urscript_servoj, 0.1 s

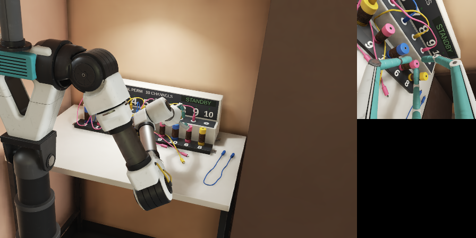R joints -5 30 -13 120 -7 -56 99, 604 -337 137, 85 -12 -51, 14 -88 45, 26, tips 0 -19 199, 17 10 199, -17 10 199. Torso joints 494. Base. Camera -887 -645 864, 88 19 -43, 25 -97 8
servoj([-0.0914, 0.5167, -0.2323, 2.1019, -0.1249, -0.9825, 1.7287])
rq_move(216)
set_thumb([0.000, -0.019, 0.199])
set_index([0.017, 0.010, 0.199])
set_middle([-0.017, 0.010, 0.199])
set_torso([0.494])
set_base([0.000, 0.000, 0.0000])

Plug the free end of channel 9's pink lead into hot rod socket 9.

servoj([0.2138, 0.6240, -0.4726, 2.1521, 0.1468, -1.5958, 1.4833])
rq_move(217)
set_base([0.000, 0.000, -0.0006])
